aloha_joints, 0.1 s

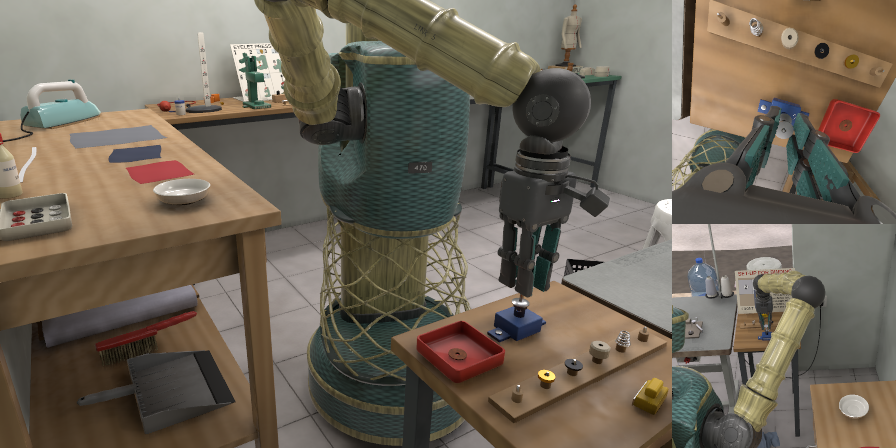R joints 131 16 43 91 -46 -65 28, 790 -35 89, 0 0 -100, 34 -94 0, 20. Torso joints 404. Base. Camera 1363 -382 420, -92 13 -38, 15 99 -1
[2.287, 0.284, 0.758, 1.586, -0.811, -1.126, 0.480, 0.18, 0.404, 0.000, 0.000, 0.000]

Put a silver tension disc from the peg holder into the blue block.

[2.281, 0.282, 0.753, 1.588, -0.814, -1.116, 0.481, 0.09, 0.404, 0.000, 0.000, 0.000]
